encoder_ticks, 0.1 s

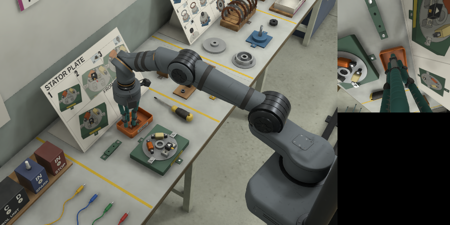R joints 5 -20 70 47 -20 73 -128, 708 117 45, 1 1 -100, 84 54 1, 21. Torso joints 770. Base. Camera -126 826 1274, 45 -51 -73, -74 -67 1
2108,1819,2840,2588,1820,2882,590,21,770,0,0,2048

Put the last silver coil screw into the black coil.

2107,1819,2845,2585,1821,2879,592,21,770,0,0,2048
